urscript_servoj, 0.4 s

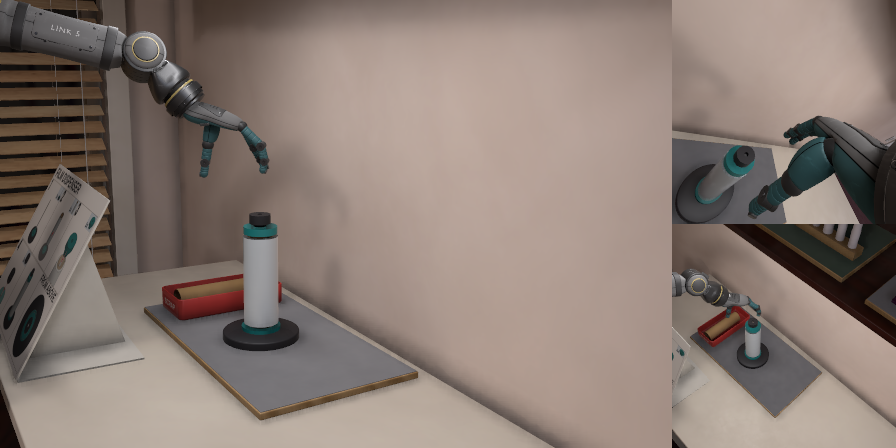R joints -49 34 -61 88 8 34 39, 609 -20 1065, 16 -1 -99, 77 -62 13, 81, tips 12 -10 103, 18 89 104, 3 89 105. Torso joints 554. Base. Camera 148 -1105 1241, 50 84 -22, 86 -51 1
servoj([-0.8531, 0.5915, -1.0586, 1.5352, 0.1339, 0.6013, 0.6805])
rq_move(0)
set_thumb([0.012, -0.010, 0.103])
set_index([0.018, 0.089, 0.104])
set_middle([0.003, 0.089, 0.105])
set_torso([0.554])
set_base([0.000, 0.000, 0.0000])

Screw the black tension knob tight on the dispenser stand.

servoj([-1.3696, 0.2743, -1.4683, 1.8901, -0.1282, 0.3502, 0.6970])
set_thumb([0.012, -0.011, 0.103])
set_middle([0.003, 0.090, 0.105])
set_base([0.000, 0.000, -0.0002])
